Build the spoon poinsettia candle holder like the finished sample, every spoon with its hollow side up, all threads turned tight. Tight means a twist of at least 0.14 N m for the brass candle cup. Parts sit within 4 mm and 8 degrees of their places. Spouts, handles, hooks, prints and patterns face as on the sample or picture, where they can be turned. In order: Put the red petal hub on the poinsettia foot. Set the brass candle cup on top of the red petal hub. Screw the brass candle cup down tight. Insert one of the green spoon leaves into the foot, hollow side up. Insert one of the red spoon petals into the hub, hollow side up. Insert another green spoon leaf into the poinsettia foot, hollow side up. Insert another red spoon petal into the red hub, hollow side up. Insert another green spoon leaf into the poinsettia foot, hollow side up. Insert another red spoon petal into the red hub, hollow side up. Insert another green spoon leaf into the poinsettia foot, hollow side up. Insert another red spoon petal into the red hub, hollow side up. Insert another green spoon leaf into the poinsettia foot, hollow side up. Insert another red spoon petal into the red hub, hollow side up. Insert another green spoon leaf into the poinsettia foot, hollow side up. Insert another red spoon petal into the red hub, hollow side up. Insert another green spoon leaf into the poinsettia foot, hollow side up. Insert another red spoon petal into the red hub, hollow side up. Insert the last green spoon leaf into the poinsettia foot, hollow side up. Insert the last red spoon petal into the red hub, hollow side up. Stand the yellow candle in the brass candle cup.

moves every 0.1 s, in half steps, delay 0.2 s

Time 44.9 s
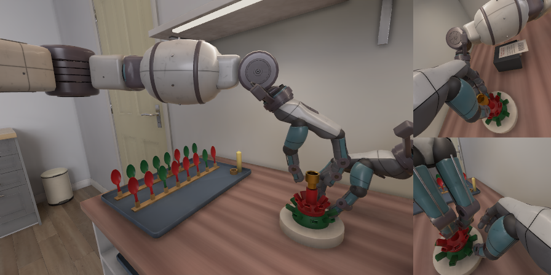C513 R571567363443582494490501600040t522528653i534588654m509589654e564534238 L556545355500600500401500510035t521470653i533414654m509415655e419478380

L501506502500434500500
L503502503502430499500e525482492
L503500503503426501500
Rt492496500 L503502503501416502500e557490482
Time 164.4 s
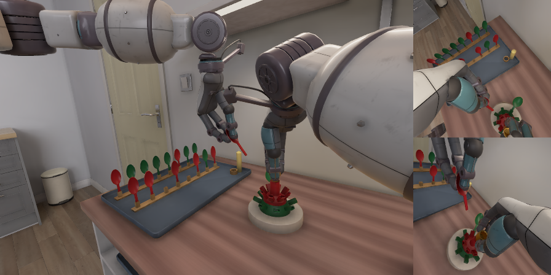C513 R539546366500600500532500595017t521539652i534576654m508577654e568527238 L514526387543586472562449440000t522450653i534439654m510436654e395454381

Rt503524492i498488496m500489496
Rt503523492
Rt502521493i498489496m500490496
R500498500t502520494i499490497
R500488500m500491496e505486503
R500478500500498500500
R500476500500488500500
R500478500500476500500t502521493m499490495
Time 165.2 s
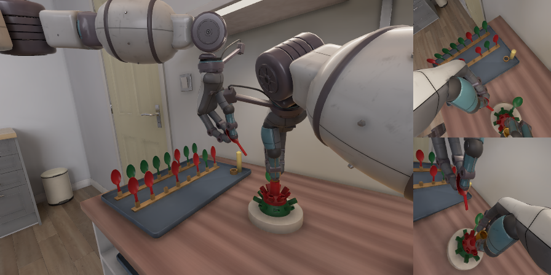C513 R539546366500600500532500595017t521539653i534576654m509577654e568526238 L514526387543586472562449440000t522450653i534439654m510436654e395454381

R499484498500464500500t502519494m499490496
R499480498503456501500
R502482499503452501500t501518494i498491497m500491496
R502484499500452500500t501517495
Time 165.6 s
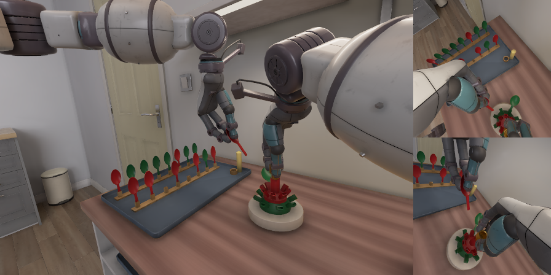C513 R539544366501600499511501599017t522539653i534576654m509577654e570524236 L514526387543586472562449440000t522450653i534439654m510436654e395454381

R499488498500452500500
R499488498501454502500t501516495
R499490498501462502500i498492497m499492496
R499490498501474502500
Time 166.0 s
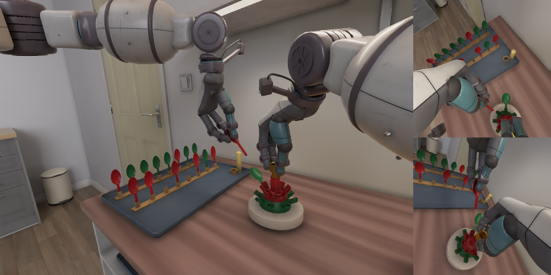C513 R540543366501600500476500597018t521539653i534576654m509577654e571522236 L514526387543586472562449440000t522450653i534439654m510436654e395454381

R499490498500486500500
R499492498
R497500499t501518494i498491497m500491496e501498497
R497508499t502520494i498489497m500489496e501502496
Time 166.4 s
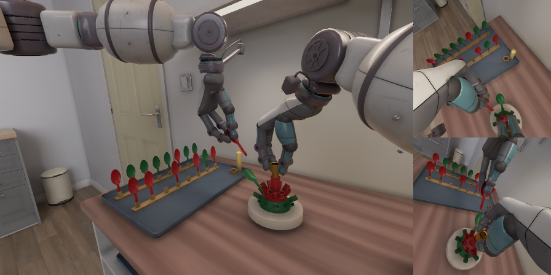C513 R540543366500600500460500592018t521539653i534577654m509577654e570522237 L514526387543586472562449440000t522450653i534439654m510436654e395454381

R499510498e499506496
R499508498e499506496
R499504498e501502497
Rt501518495i499491497m499491496e501502497
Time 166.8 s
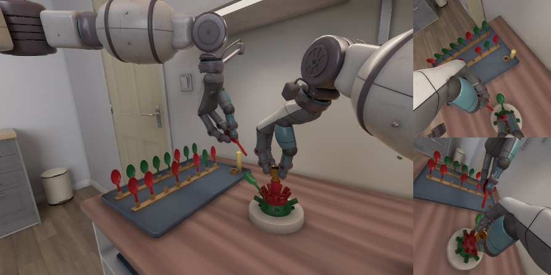C513 R540545366500600500460500592017t522539653i533576655m509576655e570523237 L514526387543586472562449440000t522450653i534439654m510436654e395454381

Rt501516495
Rm499492497
R500510500t500512497i499494498m500494498
Rt500504499i499498499m500498499
Rt501500500i500501500m500501500
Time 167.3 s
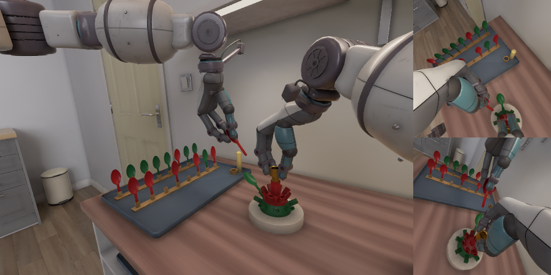C513 R540546366500600500460500592017t521538653i534576654m508576654e570523237 L514526387543586472562449440000t522450653i534439654m510436654e395454381

Rt500499500
Ri500501500m500501500
Rt500499500i500501500m500501500
Rt500498500i500503500m500503500
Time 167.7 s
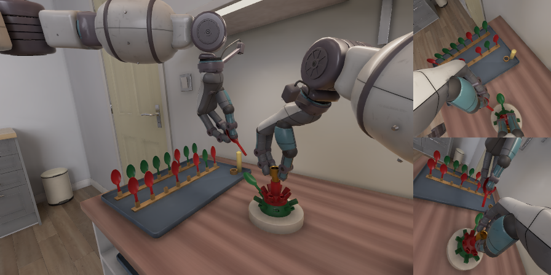C513 R540546366500600500460500592020t521537653i534577654m508577654e570523237 L514526387543586472562449440000t522450653i534439654m510436654e395454381

Rt500493500i500508500m500508500
Rt500492500i500509500m500510500
R500500500t500495500m500506500
hold
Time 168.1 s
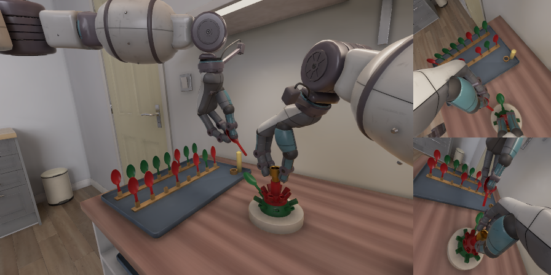C513 R540547366500600500460500592027t521534653i534581654m508581654e570523237 L514526387543586472562449440000t522450653i534439654m510436654e395454381

hold
hold
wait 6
R500500500500508500500
R500498500500516500500
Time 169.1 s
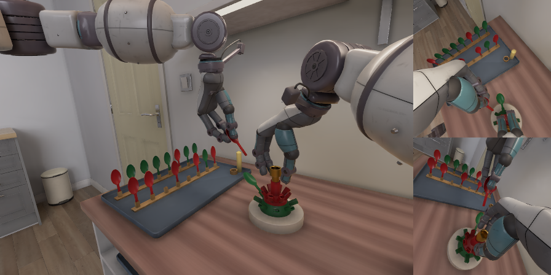C513 R540547366500600500460500592038t521528653i534588654m509587654e570523236 L514526387543586472562449440000t522450653i534439654m510436654e395454381

R500498500500524500500
R500498500500532500500
R500498500500540500500
R500496500500546500500e502500493
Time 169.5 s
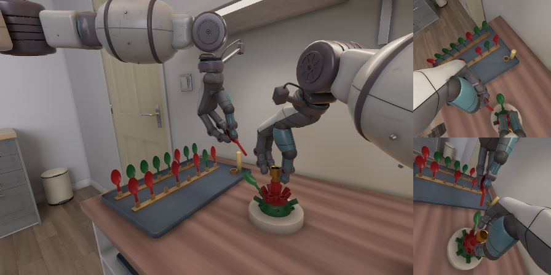C513 R540547366500600500476500597038t521528653i534588654m509587654e570524235 L514526387543586472562449440000t522450653i534439654m510436654e395454381

R500496500500548500500
R500496500500546500500
R500500500500540500500
R500500500499534498500 Lt505482493i497511496
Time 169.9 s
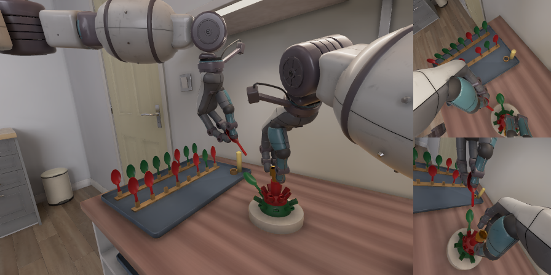C513 R540546366499600500507500600038t521528653i534588654m509587654e570524235 L514526387543586472562449440000t522450653i534439654m510436654e395454381

R500500500499526498500
R498500501499516498500
R498500501500508500500
hold
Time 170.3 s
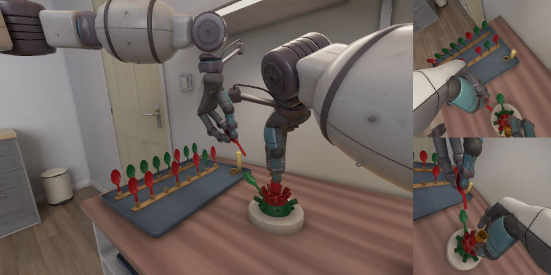C513 R540546366500600500530500596038t521528653i534588654m509587654e569526237 L514526387543586472562449440000t522450653i535439655m510436654e395454381

hold
Rt500502500i500499500m501499500
Rt500506500i500495500m501495500
Rt500509500i500492500m500492500
R499500498t500510500i500490500m500490500
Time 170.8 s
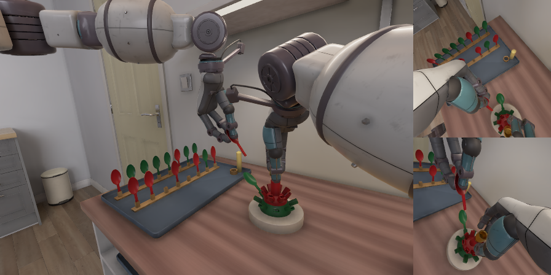C513 R540546366500600500532500595037t521529653i534587654m509587654e568526237 L514526387543586472562449440000t522450653i535439655m510436654e395454381

Rt500504500i499495500m500495500
Rt500498500i499496500m500496500
Rt501511496i499495498m499495497
Rt503525492i498489496m499489495
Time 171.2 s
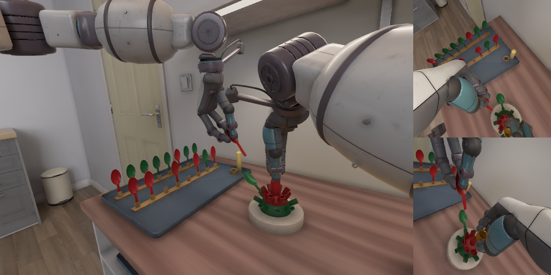C513 R540546366500600500532500595021t521536653i534578655m509577655e568526237 L514526387543586472562449440000t522450653i535439655m510436654e395454381

Rt504532488i498486494m499486493
R500498500t504532488i498485495
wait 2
Rt503529489
Rt503527490i497486495m499489495 Li495511495
Rt503525491i497487496
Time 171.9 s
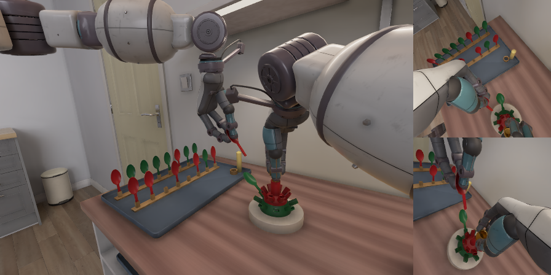C513 R540546365500600500532500595016t521540652i534577654m509576653e568526237 L514526387543586472562449440000t522450653i535439655m510436654e395454381

Rt502524492i498488496m500490496
Rt503523492m500491496
Ri498488496
Rt502522492i498489496
Rt502521493
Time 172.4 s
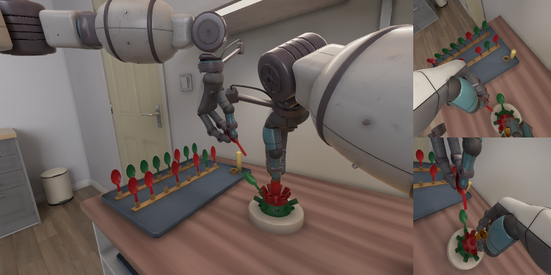C513 R540546365500600500532500595017t521539652i534577654m508576653e568526237 L514526387543586472562449440000t521450653i533439655m510436654e395454381

Rt502522493
Rt502523492i498488496 L500502500
L504512494
L510522491
Rt503524492m500490496 L514534485500498500500
L517542482500496500500e523512501
L517546482500496500500e527508500
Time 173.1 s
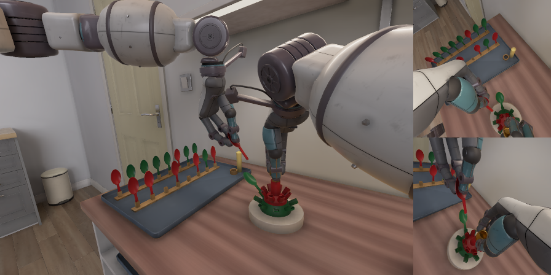C513 R540546365500600500532500595017t521539652i534577654m508576653e568526237 L516529385543586472562449440000t521450653i533439655m510436654e396455381

L518542484500496500500e525512500
L515532487
L509524489500498500500
L503512495
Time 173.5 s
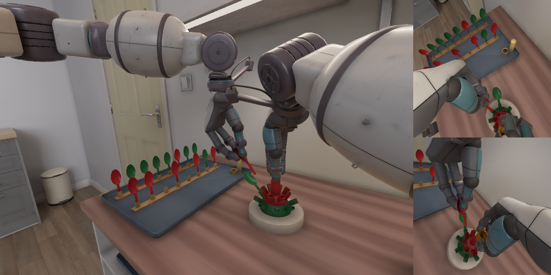C513 R540546366500600500532500595017t521539652i534577654m509576654e568526237 L520540381544586473564449442000t521450653i533439655m510436654e402458381

L501504497
hold
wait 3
L502504499499496503500
L506508498499492504500
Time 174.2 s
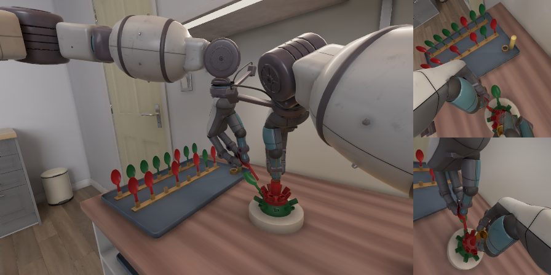C513 R540546366500600500532500595017t521539652i534577654m509576654e568526237 L520541381544586474564449443000t521450653i533439655m510436654e403459381

L508510498500490506500
L508510498498490507500
L508512498497492505500
L507514496499494503500
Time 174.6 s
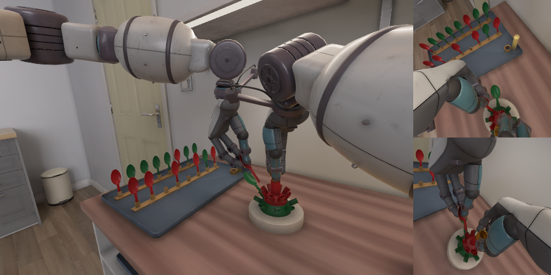C513 R540546366500600500532500595017t521539652i534577654m509576654e568526237 L522543380542587476570451448000t521450653i533439655m510436654e407459381

Rt502523492m500491496 L508516493501496502500
L510518493
L511518490
L515522487
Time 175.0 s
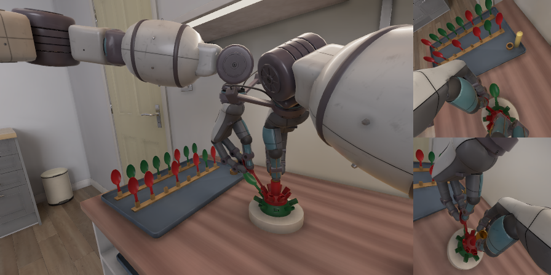C513 R540546366500600500532500595017t521539652i534577654m509576654e568526237 L523546380542588477572453450000t521450653i533439655m510436654e410461381

L517526488
L519530488498500501500t502483494i498510496e522510497
L515526487e516502497
Le514502498
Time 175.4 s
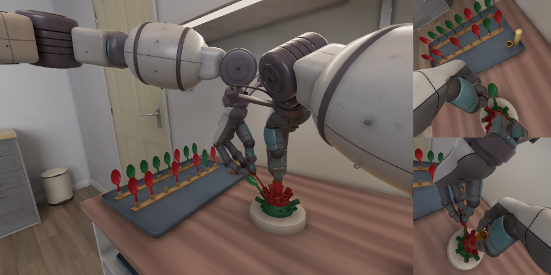C513 R541546365500600500532500595017t519539652i533576654m509576654e569526236 L525549379542588477573452450000t522448652i534436655m510435654e413462380

Rt505525492m499490496
hold
hold
L510512491503500501500
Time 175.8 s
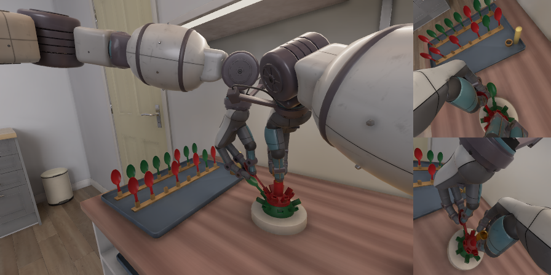C513 R541546365500600500532500595017t518539652i533576654m508576654e569526237 L526549378542588477573452451000t522445651i536435656m510433655e413462380

L509512489505498503500
L508510487505498503500
Rt507525492 L506508487505496503500
L505508490506496504500
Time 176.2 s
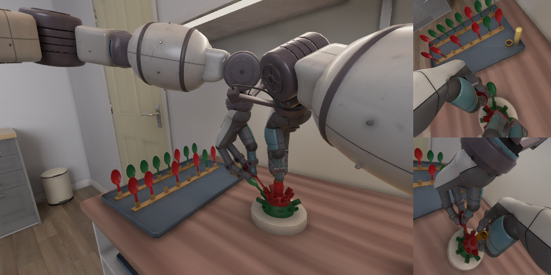C513 R541546365500600500532500595017t518539652i533576654m508576654e569526237 L526549377541589480574455450000t522445651i536435656m510433655e415461380

L507508489504496505500
L507508489503496503500
L506508492505496503500
L504506492505498503500
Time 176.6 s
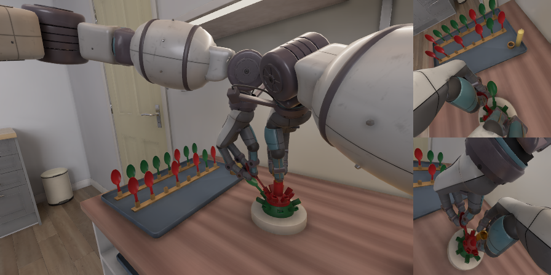C513 R541546365500600500532500595017t519539652i533576654m508576654e569526237 L526549376539591484577458451000t522445651i536435656m510433655e417460379

L503506491505498503500
L506508492
L508512493
L508514493
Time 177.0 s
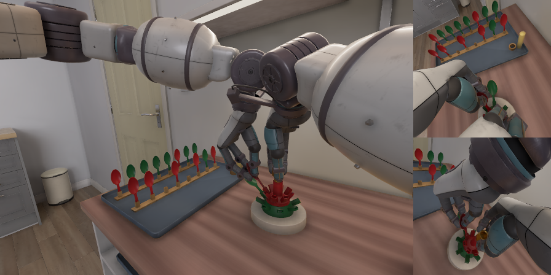C513 R541546365500600500532500595017t519539652i533576654m508576654e569526237 L527549375538592489578461451000t522446651i536435656m510433655e420459378

L510518493500500500500
L511520490
L512522490
L512522490
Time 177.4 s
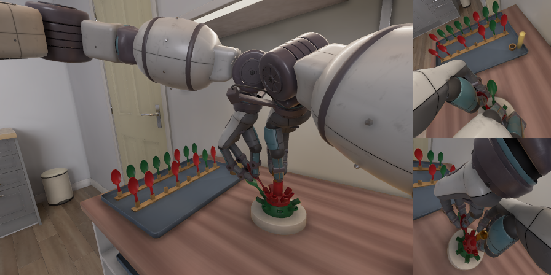C513 R541546365500600500532500595017t519539652i533576654m508576654e569526237 L527549375538592489579462452000t522445651i536435656m510433655e420459378

hold
Rt508524492
hold
Rt506518494i499492497m500493497 Lt501491497i496510497m498509496
Rt502506498i500497499m500498499 L504512492499500498500t500497499i499503499m499503499
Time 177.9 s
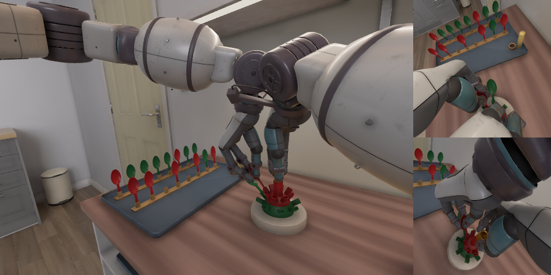C513 R541546365500600500532500595017t519539652i533576654m508576654e569526237 L527550375538592490579462452000t522445651i536434656m510433655e421460378

Rt499500500i500501500m500501500 L499508492501498496500t500501500i500501500m501500500
Rt500499500 L500506494i500500499m501499500
Ri500501500m500501500 L501506496t500502500i499500499
Ri500502500m500501500 Lm500499499
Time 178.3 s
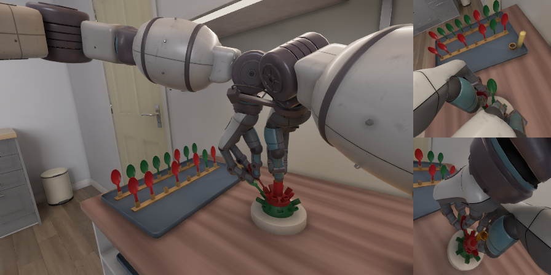C513 R540546365500600500532500595020t518536653i533576654m508577654e569526237 L527550374540591490578461452000t522446651i537432657m510431656e420459378

Rt502499500i500504500m500503500 Lt500503500i499498500m500497499
Rt503494500i500508501m500508500 Lt500510501i500491500m499493499
Rt504492500i500508501m501509500 L498500501t499517501i499489498m499491499
Rt502494500m501506500 L492486502t499518502i498487499m499491500
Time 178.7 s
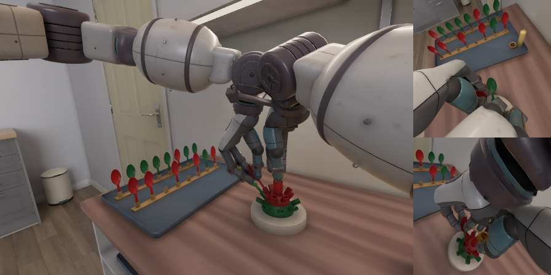C513 R540546365500600500532500595025t518534653i533580654m508580654e569526237 L528550374540591490578460452000t522448651i536430656m510429655e420460378

Rt501498500 L489472504t500515501i498490499m500491500
Ri500501500 L485464505t500510501i499493500m500492500e479476500
Ri500501500e502494499 L484464503
L482460508501502504500t500501500
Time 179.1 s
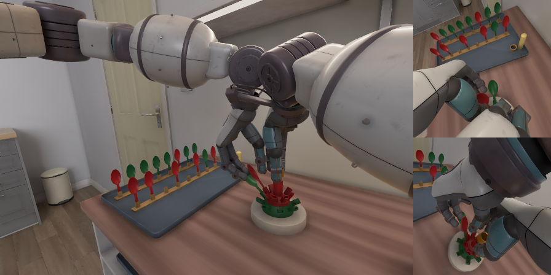C513 R540546366500600500532500595038t521528653i533586655m509588654e569526237 L525546375540591490578460452034t521470653i534415654m509416654e417457378

L479456519502502506500
R500502500500492500500 L469458541503502510500t500499500
R501500502500482500500 L460458565504504513500
R501500502500472500500 L453462591506506517500e475480500
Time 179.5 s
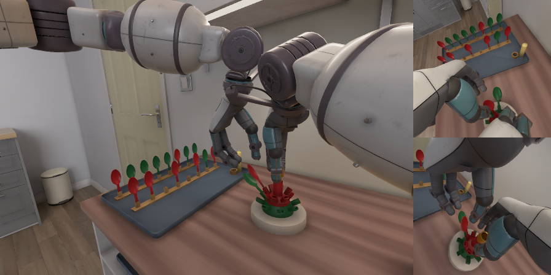C513 R540546365500600500531500595039t521528653i533587655m509588654e569525237 L521538377538592491579463451037t521471653i534414654m509413654e414453378

R498500501500464500500 L450470606507508517500e477480499
R500500500500456500500 L451482615508508518500e481488500
R500500500500448500500 L452492618508508518500e490498501
R503500501500446500500 L454500620508506518500e496502501
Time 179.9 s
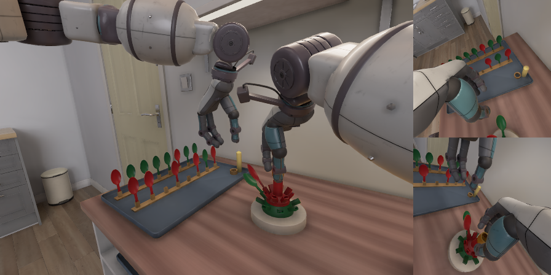C513 R539546366500600500508500600039t521528653i533587655m509588654e570524235 L510530398526596493580474446037t521471653i534413654m509413654e408449378

R501502502501448502500 L456510619510506518500e504504501
R501502502501454502500 L459522616510508518500e511516503
R500502500501460502500 L461536609508508518500e518524503
R500500500500472500500 L469548588509506516500e520526502
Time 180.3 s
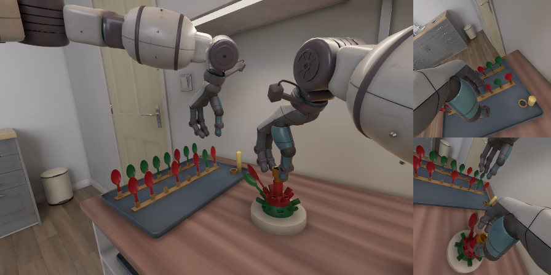C513 R539546366500600500466500594039t521528653i533587655m509588654e571522236 L499532426511599497579490440037t521471653i534413654m509413654e408450379

R500500500500482500500 L480554563508506512500e524528503
R500500500500490500500 L490552535507504508500e520526502
L497540511e511522503
L502526499e507514502
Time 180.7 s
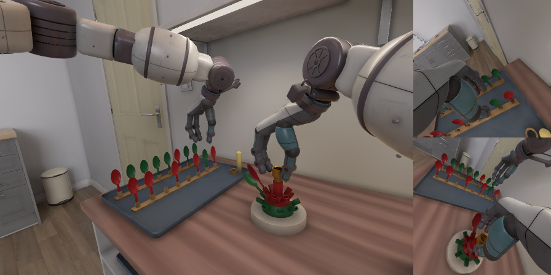C513 R540546366500600501452500587039t521528653i533587655m509588654e570521238 L493542441501600500577499437037t521471653i534413654m509413654e412456379

Le502500499
hold
hold
hold
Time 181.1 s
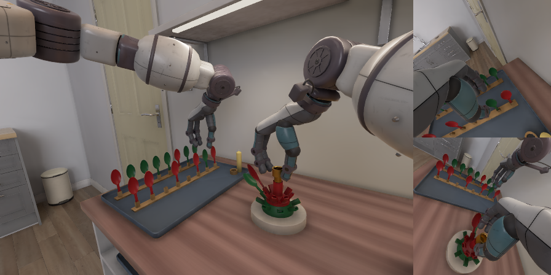C513 R540545366500600501451500587039t521528653i533587655m509588654e570521238 L493545441501600502577500436037t521471653i534413654m509413654e413457379

hold
R505500496t500502500i500497500m500497500 L501512504498500501500t500497500i500503500m500503500
R510500491t500506500i500493500m500494500 L504522507t500496500i500505500m500505500
Rt500509500i500490500m500491500 L504528507499500503500t500496500m500505500
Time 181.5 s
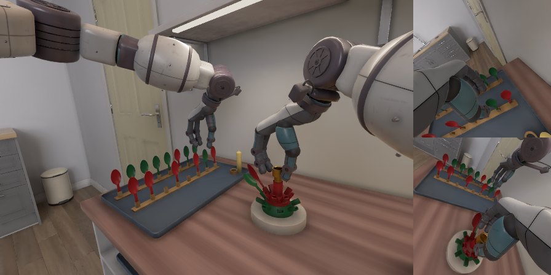C513 R540546366500600500452500587038t521529653i533586655m509587654e570521237 L493546441501600501577500436036t521470653i534414654m509414654e413458379

Rt500510500i500495500m500491500 L506528506t500496500i500505500m500505500
Rt500502500i500495500m500496500 L504530505498500501500t500496500i500505500m500505500
Rt500498500i500499500m500501500 L502530506498500501500i500505500m500505500
Rt501511497i499493498m500495498 L499526504t500497500i500505500m500505500
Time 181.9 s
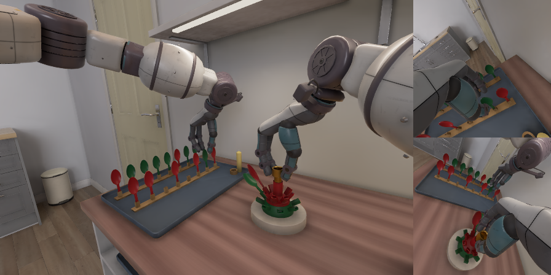C513 R541546365500600501452500587021t521536653i534578655m509578655e571521236 L494552442499600500577500436024t522465653i534421655m509421654e416462379

Rt503525492i498488496m499489495 L501524502498500501500t500496500i500505500m500505500
Rt503526491i498488495m499488495 L500514500i500505500m500505500
Rt502523493i498488496 Lt500496500i500505500m500505500
Rt502524492i498487496m500488496 Lt500496500i500505500m500505500
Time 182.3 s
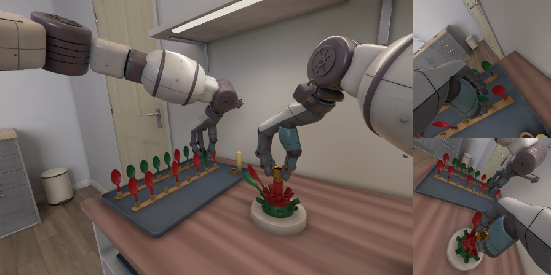C513 R541546365500600500452500587017t522538652i533575654m509577653e571521236 L494557443499600499577500437015t522461653i534426655m509426655e418465380

Rt502522493i498488497m500489496 L500500500t500496500i499505500m500505500
Lt499496500i499506500m500505500
Rt502521494i499490497m499490496 Lt499496500m500504500
Rt502519494m499491496 Lt500496500
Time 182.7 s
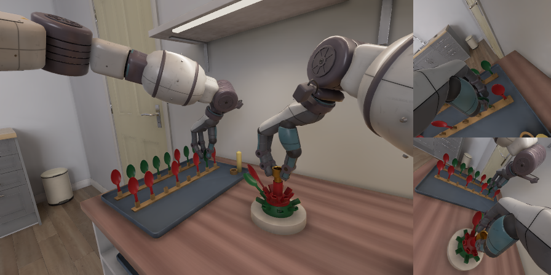C513 R541546365500600500452500587017t521538652i533575654m509577654e571521236 L494557443499600499577500436003t522456653i533433655m509433655e418465380

Rt501517495i499491497m500492497 Lt500495500
Rt501516495i498492497 Lt500495500
Rt501515496i498493497m500493497 Lt501494498i500504499m499504498
Rt501514496 Lt501488495i499508497m499508496
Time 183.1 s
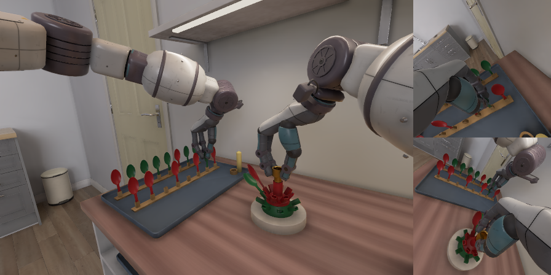C513 R541546365500600501452500587017t521538653i534575654m509577654e571521236 L494557443499600499577500436000t521452654i533435655m509435655e418465380

Ri499493498 Lt502483492i497511495m499511494
R500498500t501515496i499492498 Lt502483493
R500488500t501516495m500492497 Lt502482494
R500478500498502501500 Li498509497m498509496
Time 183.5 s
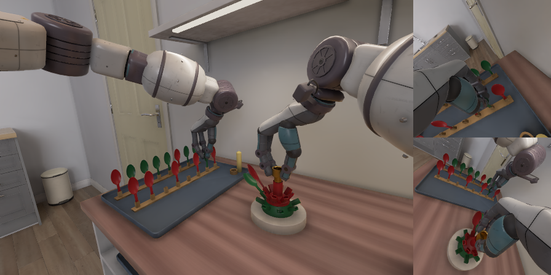C513 R541546365500600500452500587018t521538653i534575654m509577654e571521236 L494557443499600499577500436000t521451652i533437654m510437654e418465380

R500476500500512500500t501517495i498491497
R500478500502524499500t502519494m499490496 L499496498
R497484499502534499500t502520493i498490496m499489495 L499482498e499488498
R496480501500542500500t502522493i498488496m499487495 L499466498e495478497
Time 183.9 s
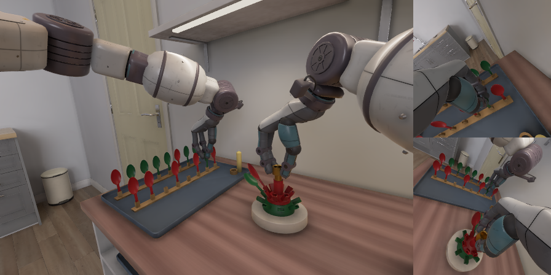C513 R541544365500600500460500592018t521538653i533575655m509577654e571521236 L494557443499600499577500436000t521451653i533437655m509437654e418465380

R496480501500546500500m500488495 L499456498499502498500e487472498
R496484499502548499500 L498454494494504494500
R496490499502548499500t502521493 L507450483487508485500
R496492499500546500500t501520494i499490496m499489495 L514456466479512480500
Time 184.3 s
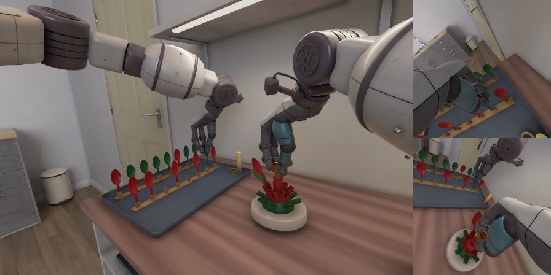C513 R541543365500600500492500600017t521538653i533575655m509577655e572521234 L495549443501600497576497435000t522450653i533437655m509437654e415460379

R496490501499546498500t501519495i499490497m499490496 L527468447472514473500
R496490501499544498500t501518495i498491497 L537486431469516468500e452506509
R498490501500536500500t501517495 L545504423466518467500e456516508
R498490501500526500500t501515496i498492498m500491496 L546514420464518465500e459528509
